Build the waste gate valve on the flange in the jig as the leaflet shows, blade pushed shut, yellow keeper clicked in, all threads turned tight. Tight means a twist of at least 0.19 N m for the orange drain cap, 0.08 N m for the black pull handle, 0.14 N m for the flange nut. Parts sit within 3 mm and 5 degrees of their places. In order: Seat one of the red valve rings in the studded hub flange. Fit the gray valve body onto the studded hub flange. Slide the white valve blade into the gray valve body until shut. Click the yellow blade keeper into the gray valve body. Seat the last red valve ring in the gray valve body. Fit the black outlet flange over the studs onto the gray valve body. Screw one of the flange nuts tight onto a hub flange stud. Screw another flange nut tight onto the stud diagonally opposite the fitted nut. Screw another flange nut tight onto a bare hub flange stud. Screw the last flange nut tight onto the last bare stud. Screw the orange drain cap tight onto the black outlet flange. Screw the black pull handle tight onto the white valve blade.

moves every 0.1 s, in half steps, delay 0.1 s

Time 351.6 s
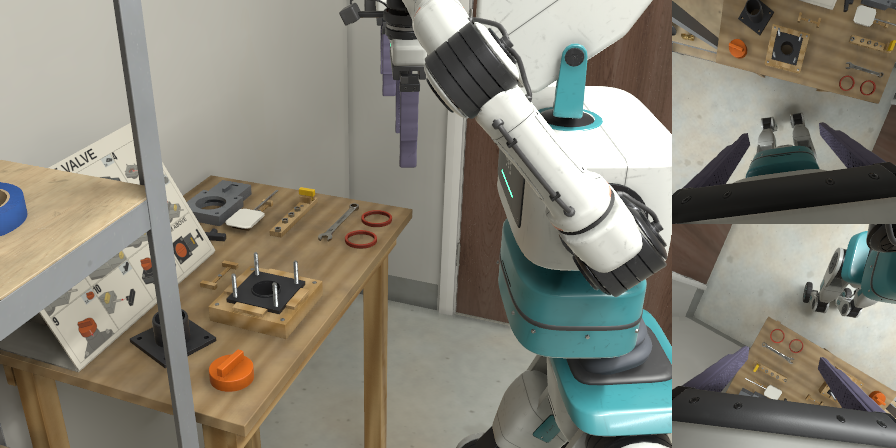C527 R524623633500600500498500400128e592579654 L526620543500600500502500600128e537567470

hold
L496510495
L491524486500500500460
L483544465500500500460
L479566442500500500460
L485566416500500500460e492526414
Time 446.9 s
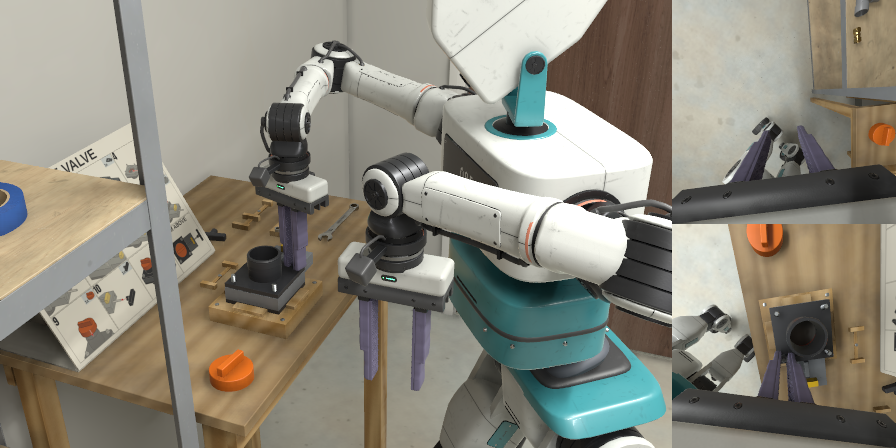C527 R479682561500600500424500565012e497614635 L516662455500600500407500537050e569591402

R500500500500592500500
R500500500500610500500e501494498
R500500500500614500500
R500500500500614500500e503488500
R500500500500614500500
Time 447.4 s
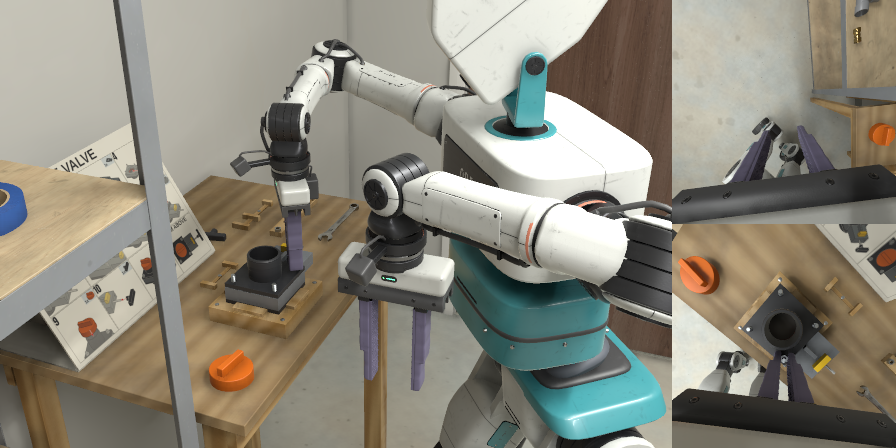C527 R479682561500600500504500600012e497613635 L516662455500600500407500537050e570591402

R500500500500614500500
R500500500500614500500
R500500500500614500500e501490498
R500500500500614500500
R500500500500614500500
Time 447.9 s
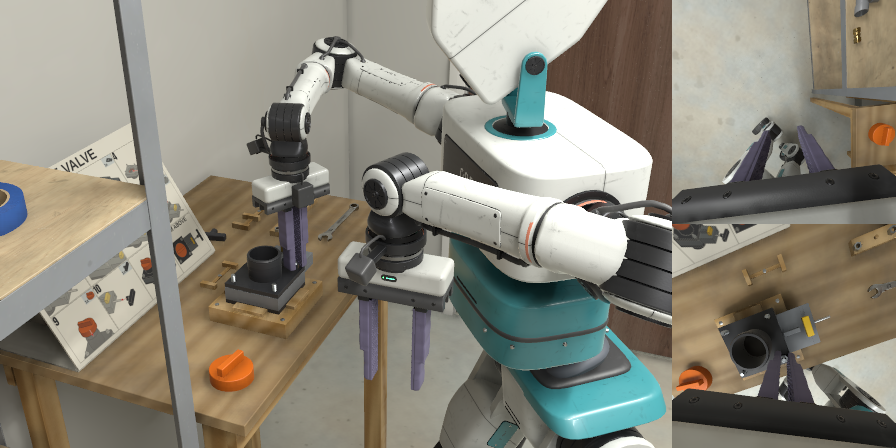C527 R479682561500600500591500542012e497611635 L516662455500600500407500537050e569591402

R500500500500614500500e501494498
R500500500500614500500
R500500500500614500500e502486497
R500500500500614500500
R500500500500614500500
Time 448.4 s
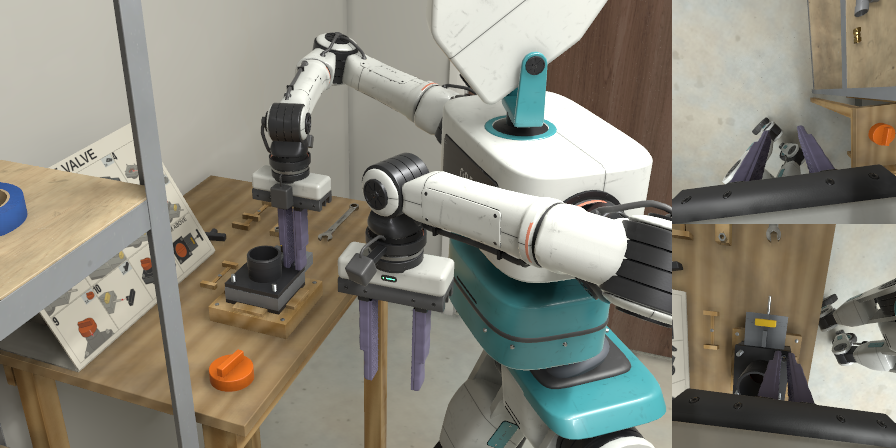C527 R479683561500600500579500439012e498609634 L516662455500600500407500537050e570591402

R500500500500614500500
R500500500500614500500e501490498
R500500500500614500500
R500500500500614500500e502488497
R500500500500614500500
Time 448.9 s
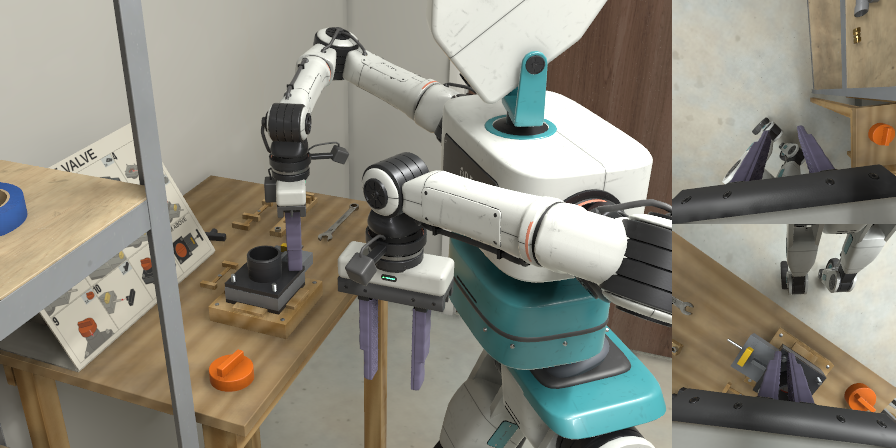C527 R479683561500600500483500401012e498607634 L516662455500600500407500537050e570591402

R500500500500614500500
R500500500500614500500e503490500
R500500500500606500500
R500500500500566500500
hold
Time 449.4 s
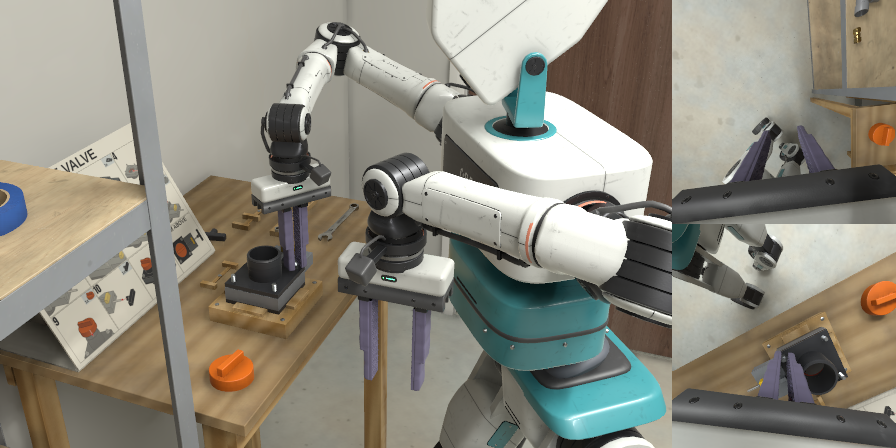C527 R479683561500600500407500463012e499605633 L516662455500600500407500537050e570591402

hold
R500500500500500500500
hold
R500500500500500500510
R500500500500500500507
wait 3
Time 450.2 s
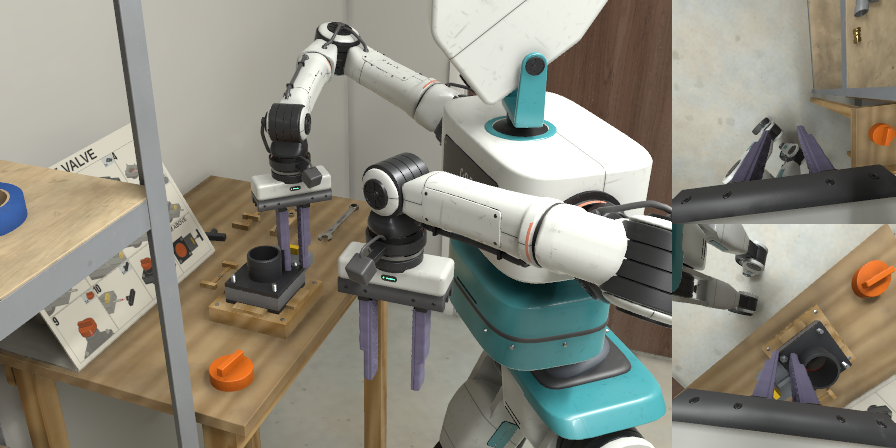C527 R479683561500600500406500467022e499605633 L516662455500600500407500537050e570591402

hold
R500500500500492500500
R500500500500452500500
R500500500500408500500e499504502
R500500500500390500500
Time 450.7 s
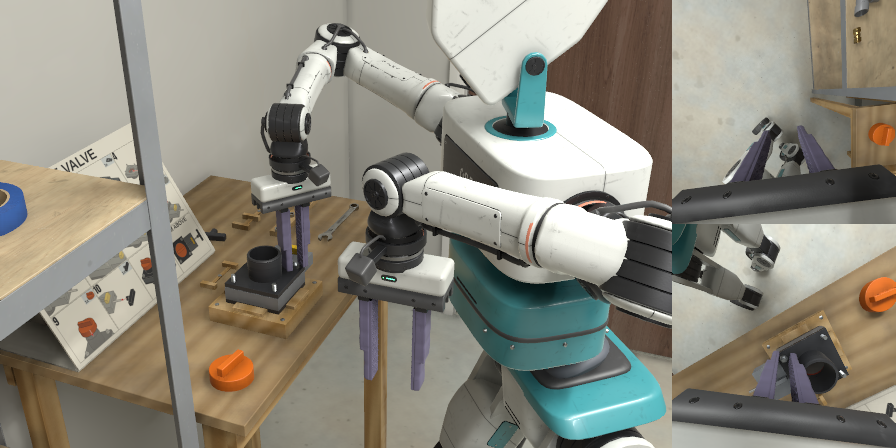C527 R479683561500600500424500435019e498606633 L516662455500600500407500537050e570591402

R498500499500386500500
R500500500500386500500e499508502
R499500502500386500500
R500500500500386500500
R500500500500386500500e499506502
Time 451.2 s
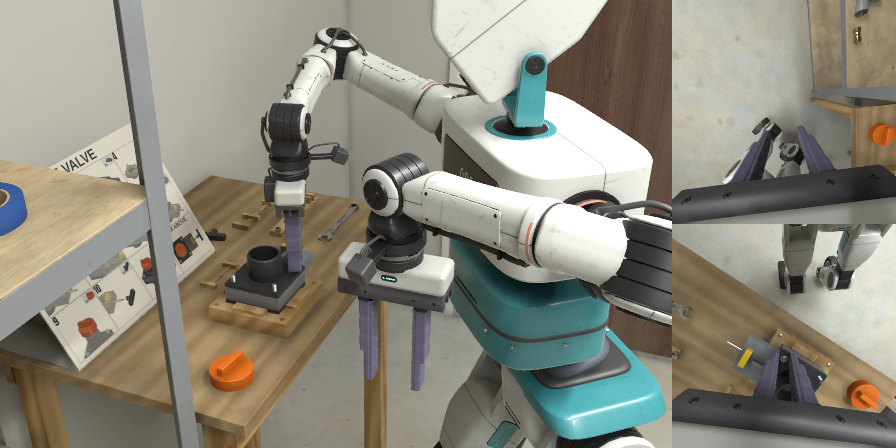C527 R479683561500600500522500402019e498609634 L516662455500600500407500537050e570591402

R500500500500386500500
R500500500500386500500
R500500500500386500500e498504499
R500500500500386500500
R500500500500386500500
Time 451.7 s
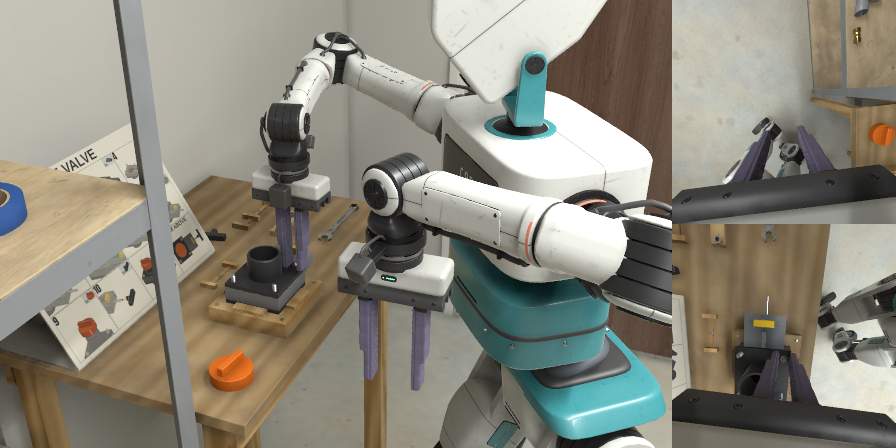C527 R479683561500600500597500475019e498610634 L516662455500600500407500537050e570591402

R500502500500386500500e498504499
R500500500500386503500
R500498500499386502500
R500500500500386500500
R500502500500386500500e498504499
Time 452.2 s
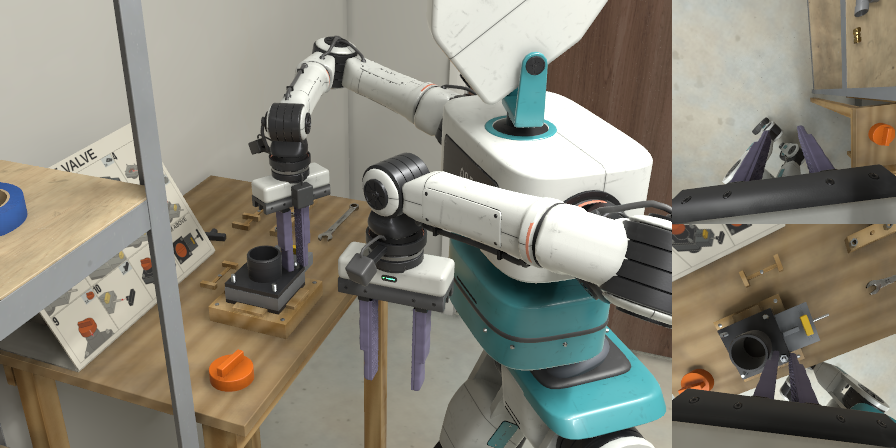C527 R479683561500600500567500574019e497613635 L516662455500600500407500537050e570591402

R500500500500386500500
R500498500500386500500
R500500500500386500500e498504499
R500502500500386500500
R500500500499386502500
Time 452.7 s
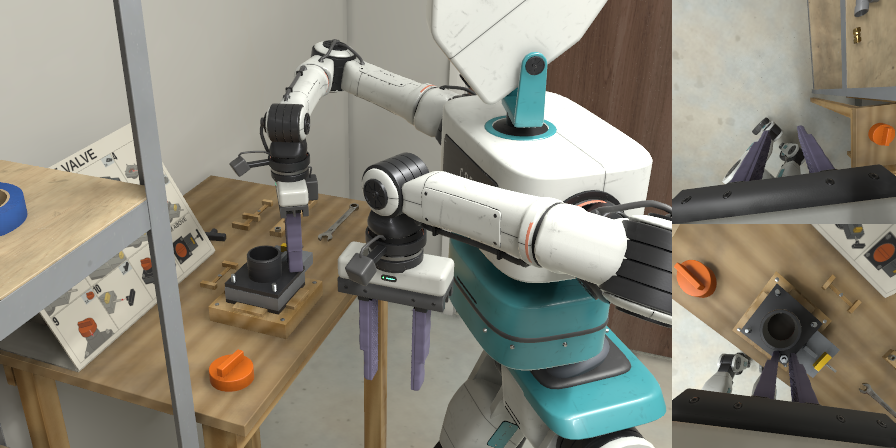C527 R479683561500600500465500594019e497614634 L516662455500600500407500537050e570591402

R500500500500394500500e500504503
R500500500500434500500
R500500500500478500481
hold
hold
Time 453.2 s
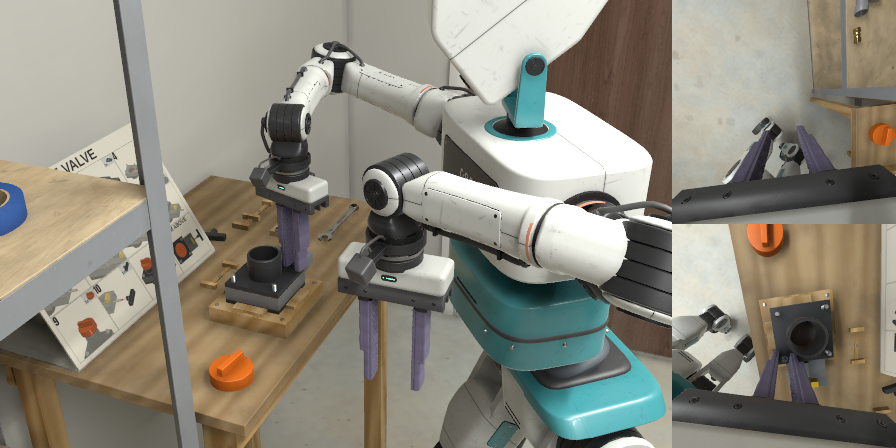C527 R479683561500600500424500565017e497615635 L516662455500600500407500537050e570591402

hold
R500500500500508500500
R500500500500548500500
R500500500500592500500
R500500500500612500500e502492501
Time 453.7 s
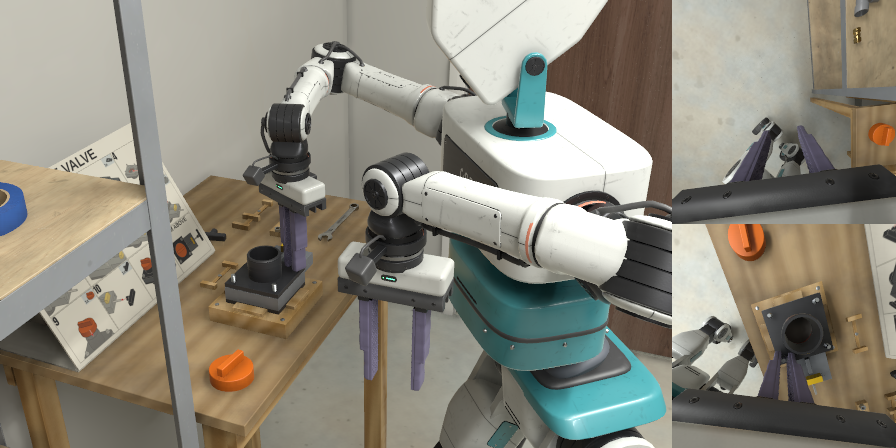C527 R479683561500600500452500588012e497615635 L516662455500600500407500537050e570591402

R500500500500616500500
R500500500500616500500
R500500500500614500500e501490498
R500500500500614500500
R500500500500616500500
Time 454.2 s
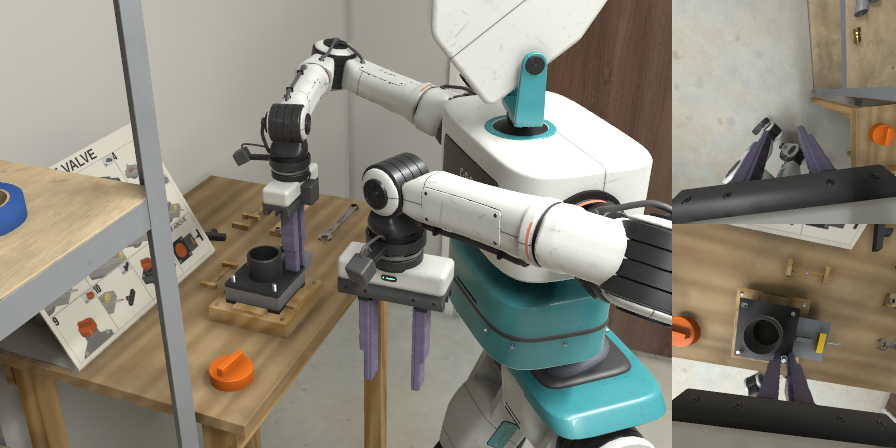C527 R479683561500600500556500583012e497613634 L516662455500600500407500537050e570591402

R500500500500616500500e501492498
R500500500500614500500
R500500500500614500500
R500500500500614500500e503490500
R500500500500616500500
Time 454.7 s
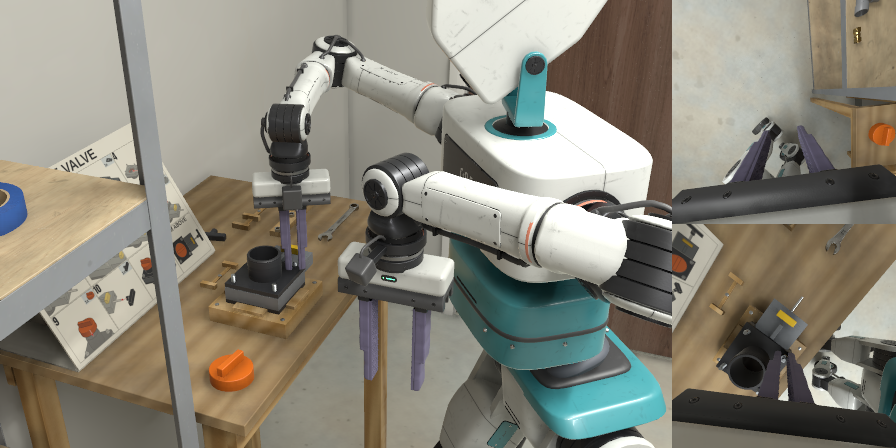C527 R479683561500600500599500488012e498611634 L516662455500600500407500537050e570591402

R500500500500616500500
R500500500500614500500e501490498
R500500500500614500500
R500500500500616500500
R500500500500616500500e503490500
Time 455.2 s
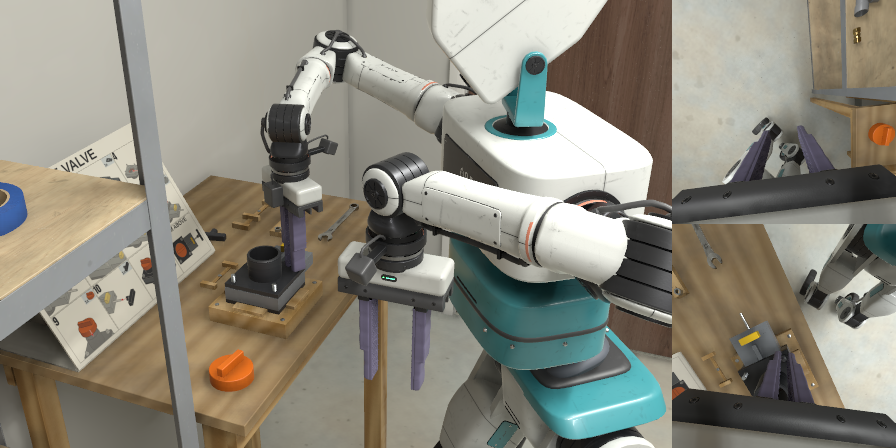C527 R479683561500600500534500406012e498609634 L516662455500600500407500537050e570591402

R500500500500614500500
R500500500500606500500
R500500500500566500500
R500500500500524500500
hold
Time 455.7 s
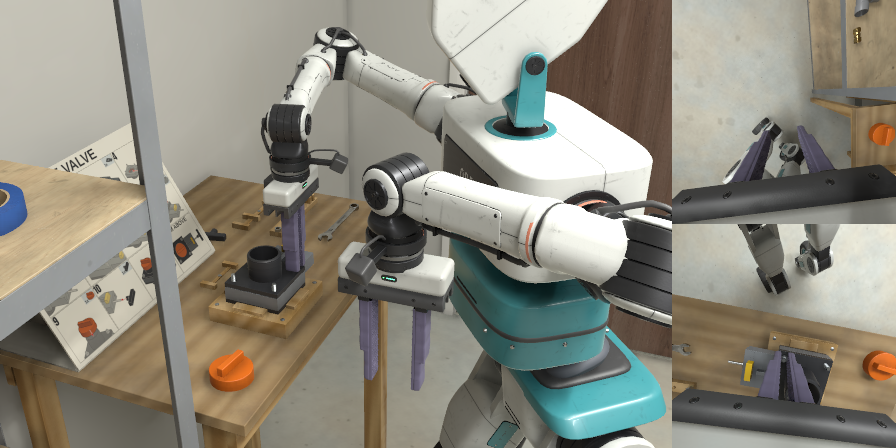C527 R479683561500600500463500407012e498608634 L516662455500600500407500537050e570591402

hold
R497500500500508500500
R497500500500512500500e501492498
R497500500500510500500
hold
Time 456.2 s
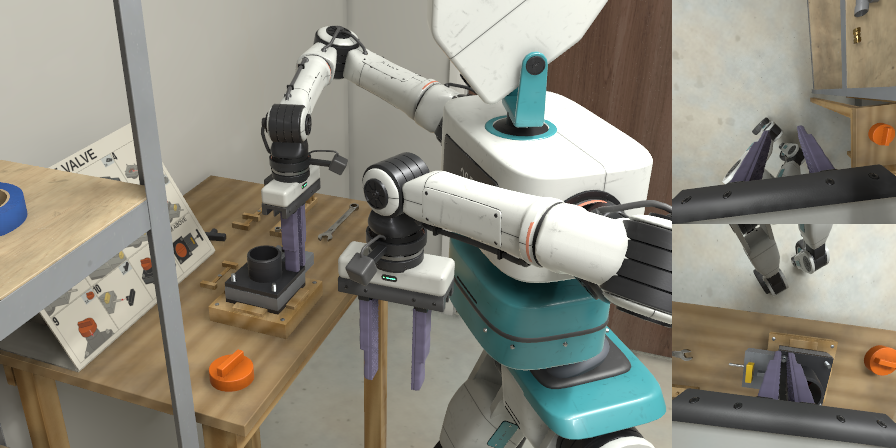C527 R479683561500600500458500409012e498607634 L516662455500600500407500537050e570591402

hold
R499500502500502500510
R499500502500502500507
hold
hold
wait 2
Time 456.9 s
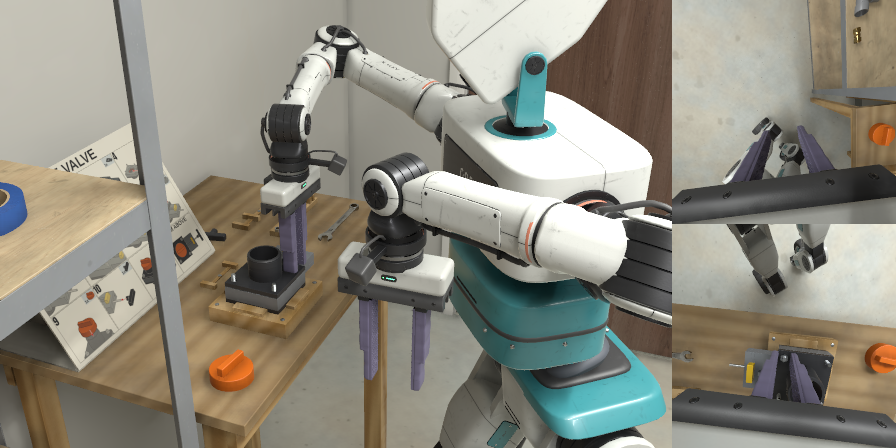C527 R479683562500600500457500410022e498607634 L516662455500600500407500537050e570591402

hold
hold
hold
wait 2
R500484500
R500464500500498500500
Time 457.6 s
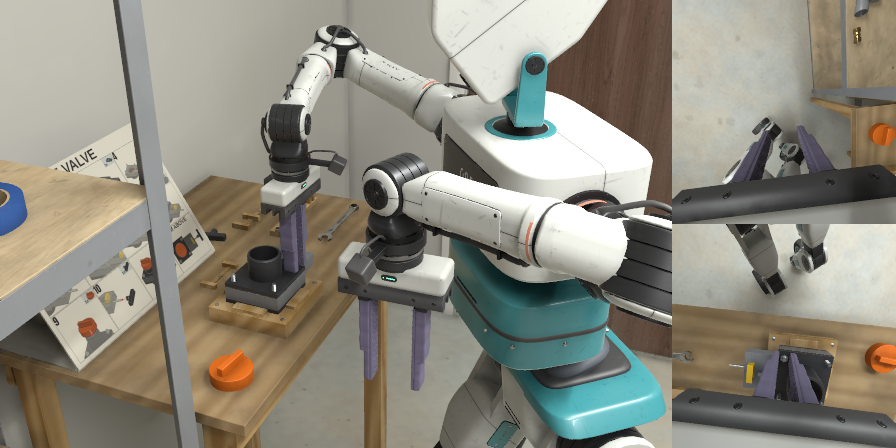C527 R479682562500600500457500410019e499606634 L516662455500600500407500537050e570591402

R499446504500494500500
R495438516500484500500
R490454547500456500500
R485476576500428500503
R482496591500416500500e551534558
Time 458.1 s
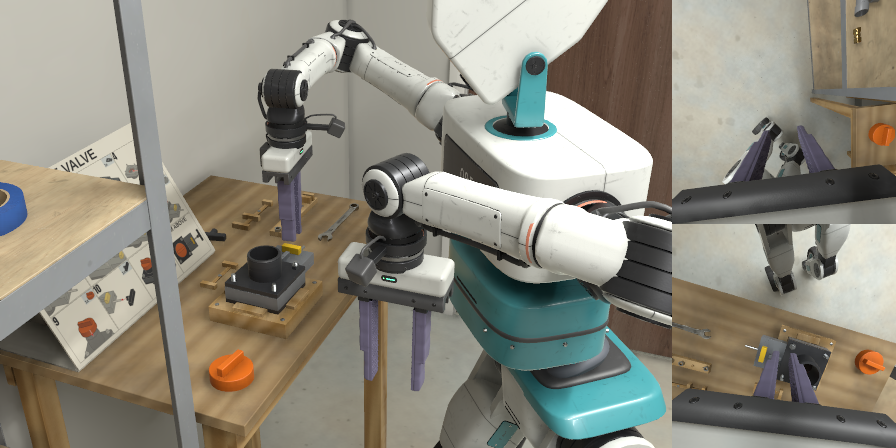C527 R477669571500600499488499401019e505607641 L516662455500600501407500537050e570591402

R481510596502412501500e553536552
R479518594503412500500
R479524594503412500500
R481530593502412501500
R482532591502412501500
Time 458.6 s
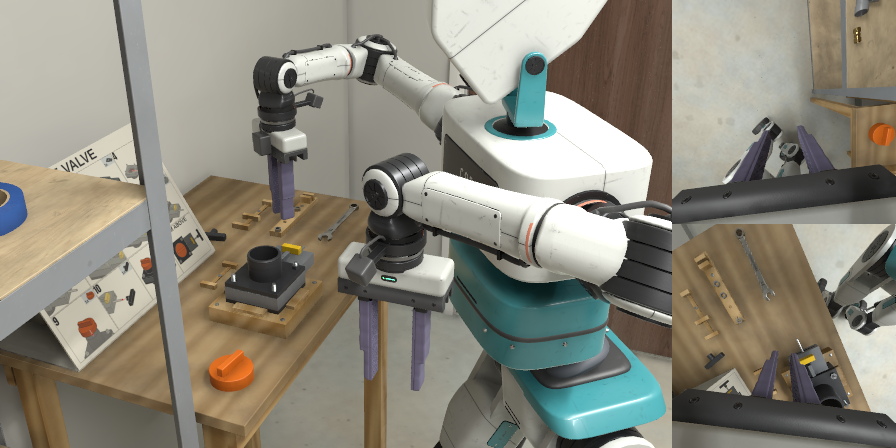C527 R472674597500600499566499425022e520619654 L516662455500600501407500537050e570591401

R482534591502412501500
R480536590502412501500
R482538584502416501500
R484536575502426501500
R489534549502450501500
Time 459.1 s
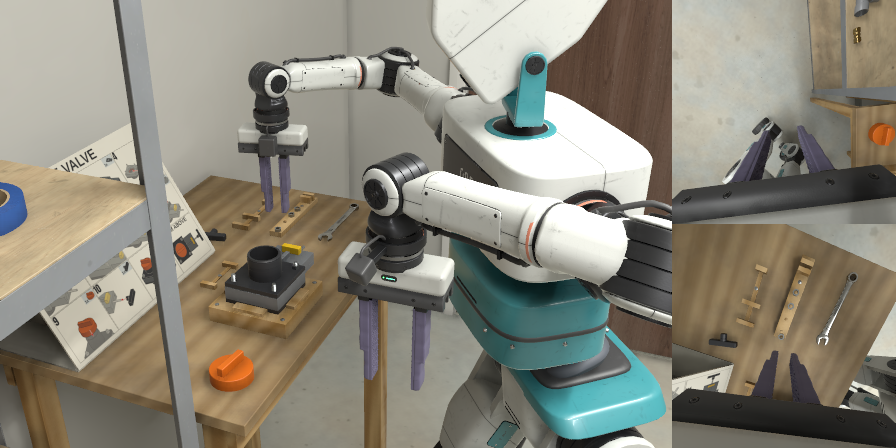C527 R467684621500600499600500493022e531626659 L516662455500600501407500537050e570591402

R496530522502476501500
R498518506502492501500
R500506500
hold
hold
hold
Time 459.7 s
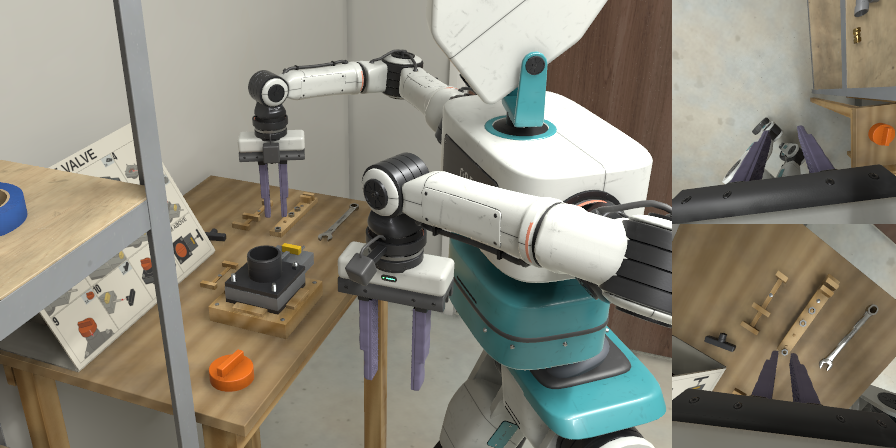C527 R466688624500600500600500504022e532627660 L516662455500600500407500537050e570591402

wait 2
R501516498500494500500
R503534500500490500500
R502540501500492500500
R499536502500496500500
R500520500
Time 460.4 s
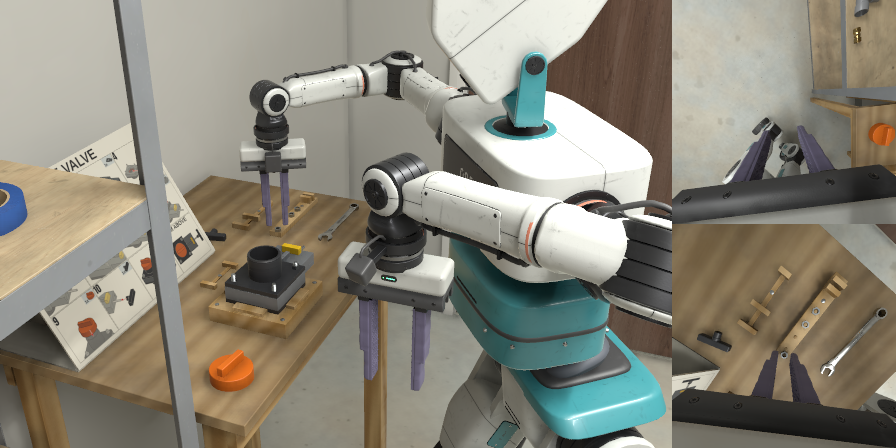C527 R467695624500600500600500510022e532627660 L516662455500600500407500537050e570591402

hold
R500500500
R500500500500500500478
hold
hold
hold
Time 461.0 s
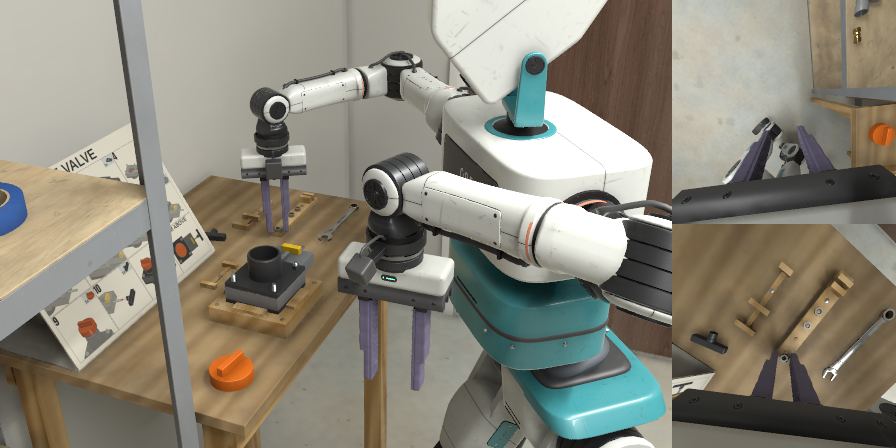C527 R467697624500600500600500510021e533627660 L516662455500600500407500537050e570591402

hold
hold
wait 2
R500482500
R499462494500496500500
R495448466500482500500
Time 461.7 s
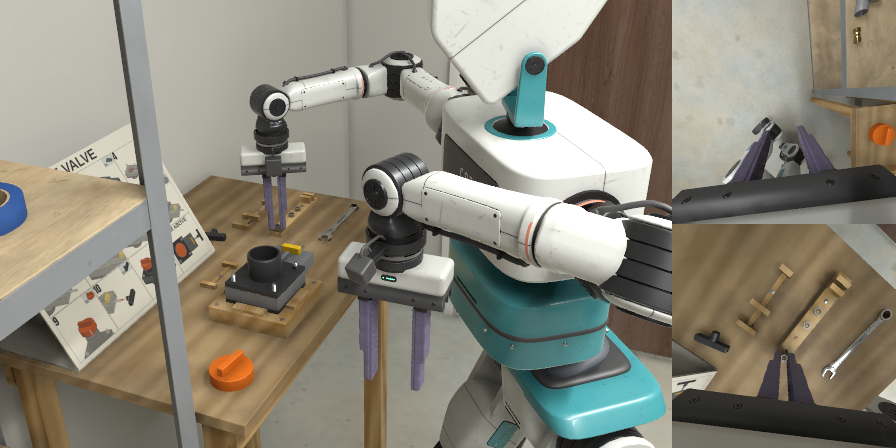C527 R467693623500600500599500511012e532627660 L516662455500600500407500537050e570591402

R487442433500466500500
R483442410500454500500e437462471
R479446397500448500500e429454465
R480450393500448500500e428452456
R481458388498448499500e426450445
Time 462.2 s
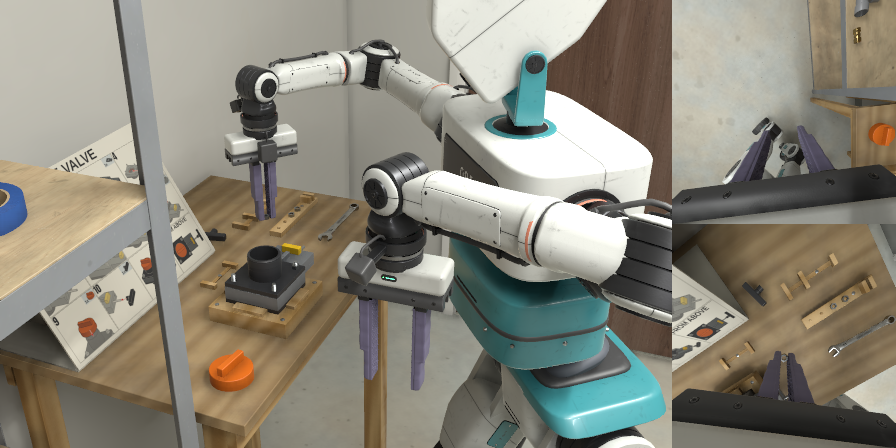C527 R462678599500600501586500551012e515617651 L516662455500600500407500537050e569591402

R478460386497448500500
R479462384499446502500
R479468384499446502500
R479472384498448499500
R478482389498452499500e446474415
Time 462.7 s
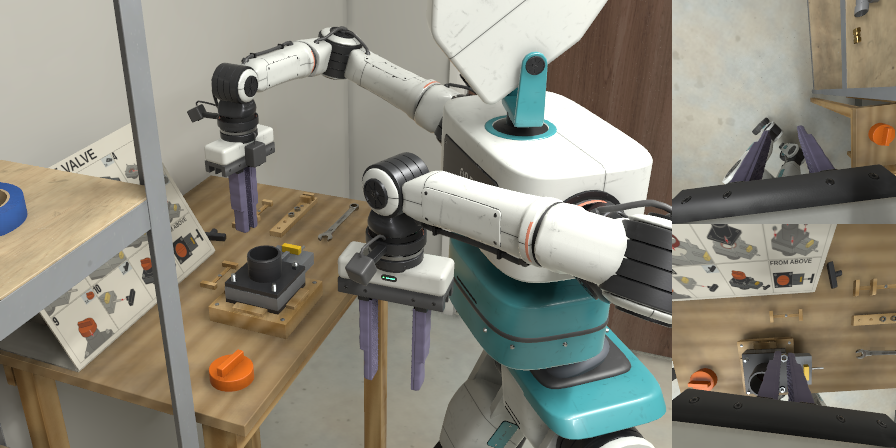C527 R456668567500600501549499587012e496606630 L516662455500600500407500537050e569591402

R481492398499456502500e457480421
R487506430499468502500
R493516462499484502500
R497514488497494500500
hold
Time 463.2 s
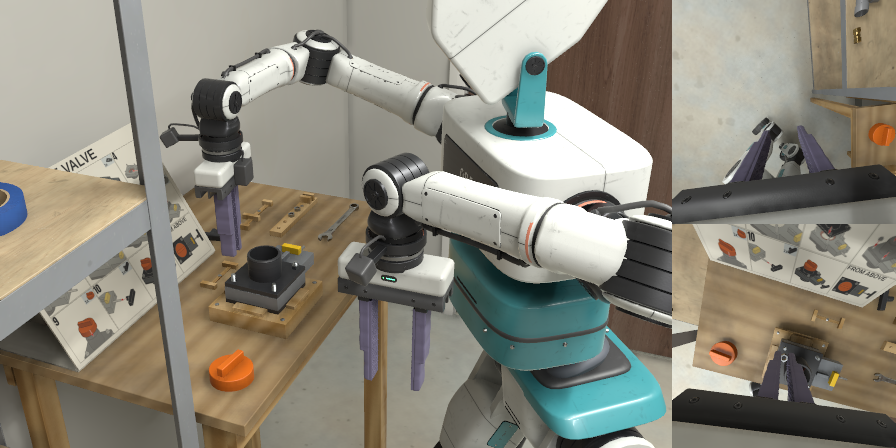C527 R453669550500600500526500597012e488605617 L516662455500600500407500537050e570591402

hold
R500500500
hold
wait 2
R500518503
R499534504
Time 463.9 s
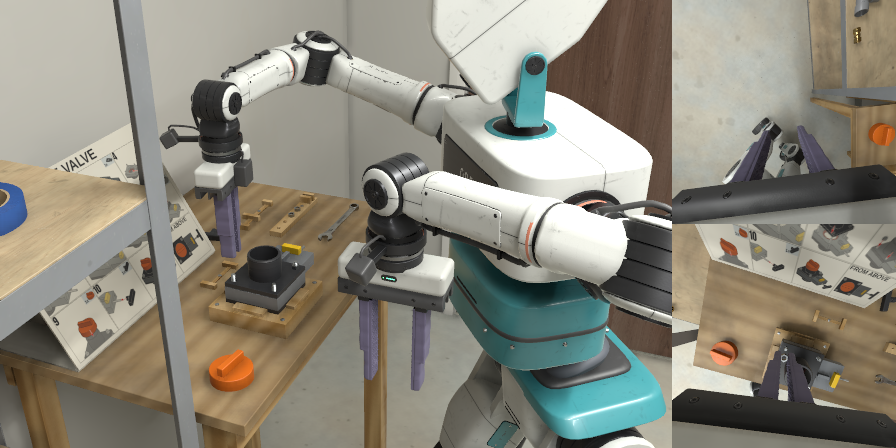C527 R453669550500600500526500597012e488605617 L516662455500600500407500537050e570591402

R499542504
R499540504
R500530503
R500520500
R500516500
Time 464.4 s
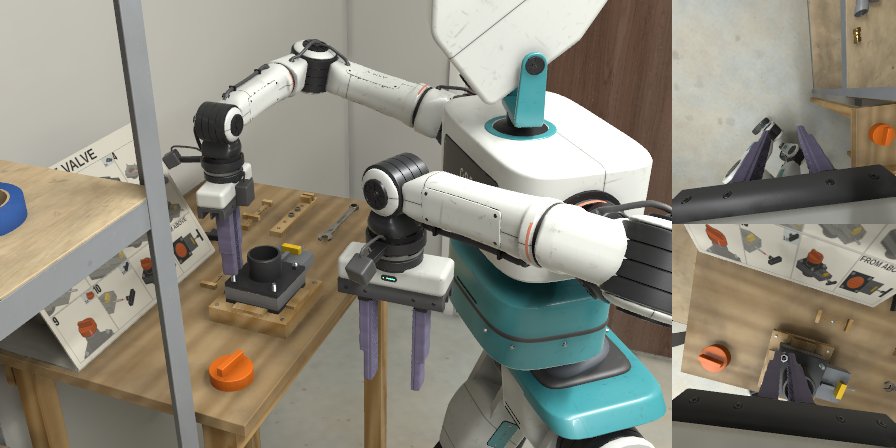C527 R453679552500600500526500597012e488610618 L516662455500600500407500537050e570591402

R500514500
hold
hold
R500502500500548500500e501488496
R500502500500596500500
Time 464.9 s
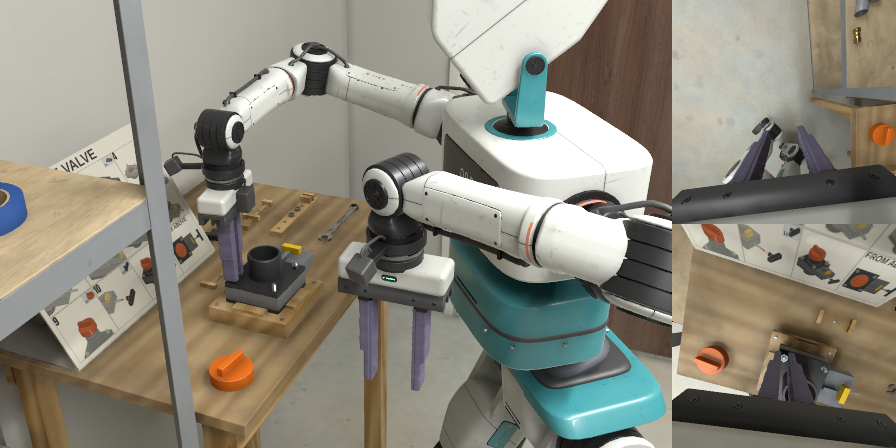C527 R453681552500600500531500595012e488609618 L516662455500600500407500537050e570591402

R500502500500612500500
R500502500500614500500e502488497
R500502500500614500500
R500502500500614500500
R500502500500614500500e502486497
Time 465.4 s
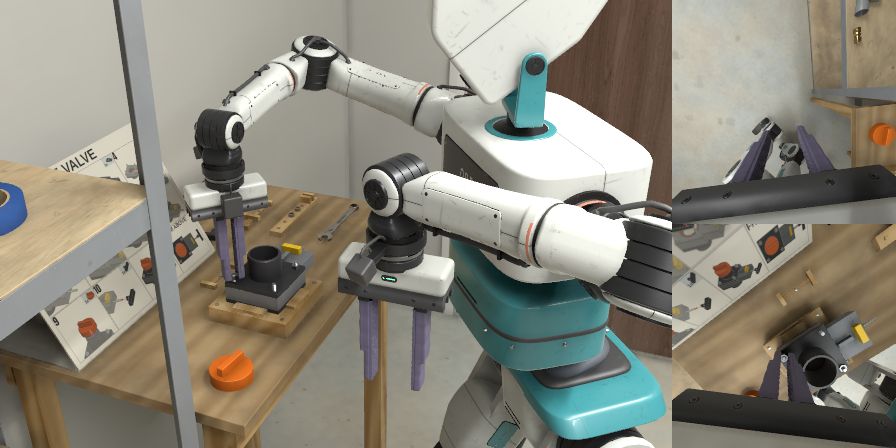C527 R453681551500600500598500518012e488607618 L516662455500600500407500537050e570591402

R500502500500614500500
R500502500500614500500
R500502500501614498500e502486494
R500502500501614498500
R502502501500614500500e504484495
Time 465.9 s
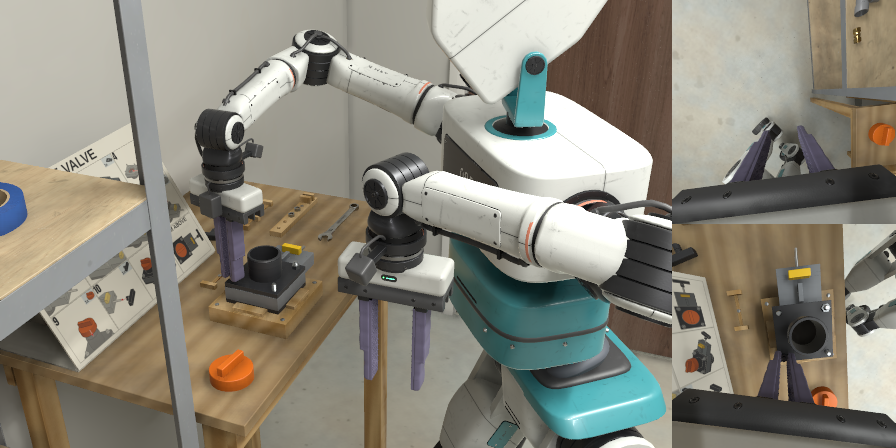C527 R453681551500600500562500421012e489603617 L516662455500600500407500537050e569591402

R502502501500612500500
R500502500500612500500
R501502498500614500500e503484492
R501502498500614500500
R501502498500614500500e505482494
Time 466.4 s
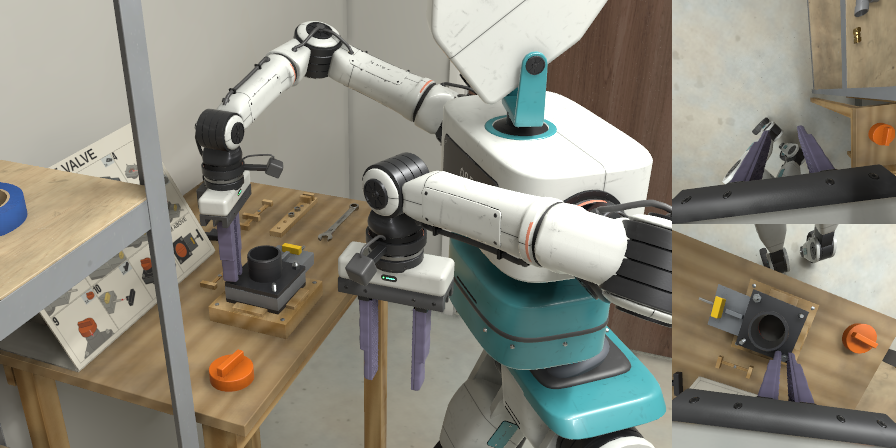C527 R453681552500600500459500409012e490599615 L516662455500600500407500537050e569591402

R500502500500614500500
R501502498500614500500e506482492
R501502498500606500500
R501502498500564500500
R500502500500522500500
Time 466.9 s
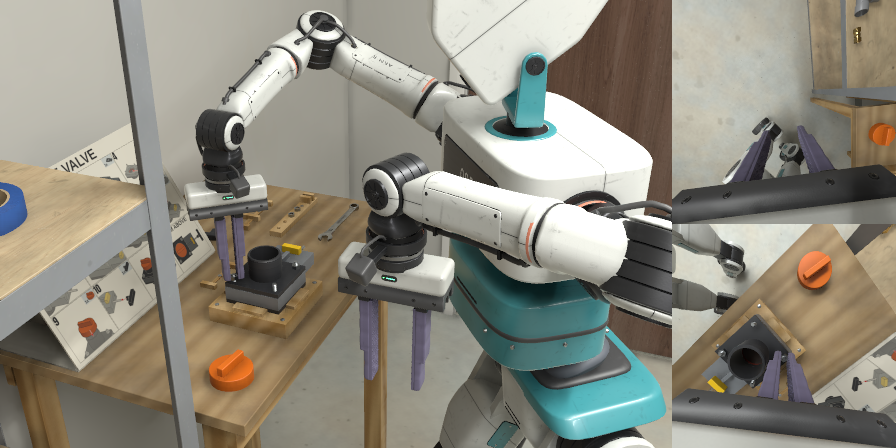C527 R453682552500600501401500487012e491595613 L516662455500600500407500537050e570591402

hold
hold
R500502500500498500510
R500502500500498500507
hold
hold
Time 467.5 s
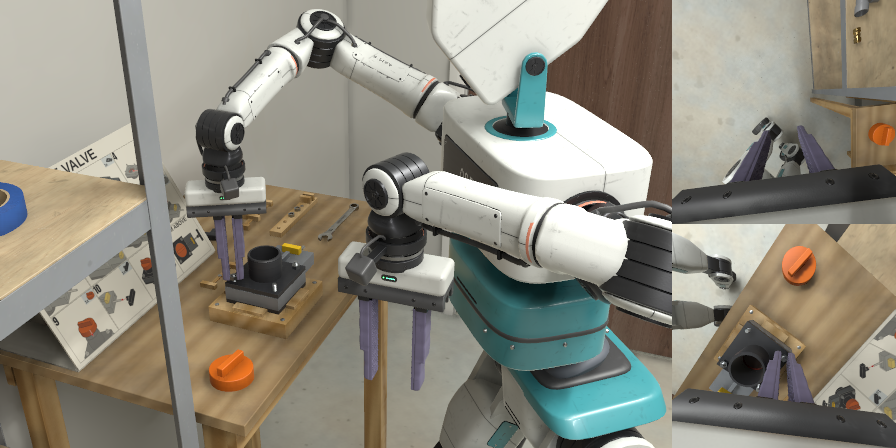C527 R453682552500600500400500491022e491595613 L516662455500600500407500537050e570591402

R498500499500492500500
R498500499500452500500e498504503
R500500500500408500500
R500500500500388500500e497516510
R500500500500386500500
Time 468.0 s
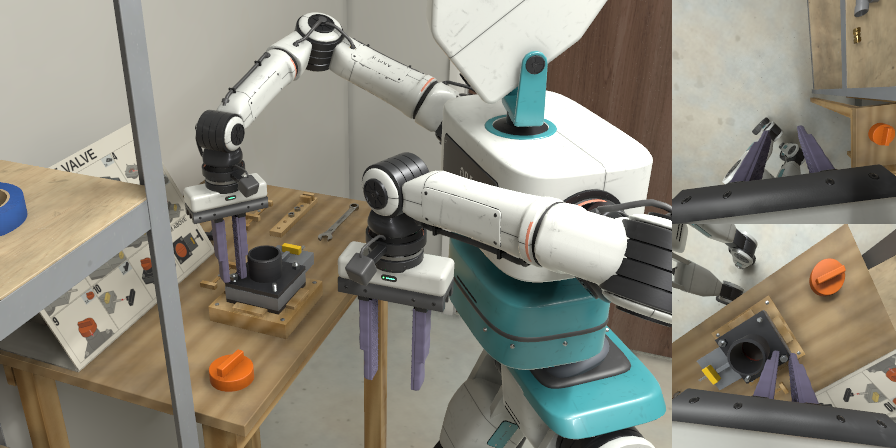C527 R453682552500600500422500437019e490597615 L516662455500600500407500537050e570591402

R500500500500386500500e497516508
R500500500500386500500
R500500500500386500500e496514505
R500500500500386500500
R500500500500386500500
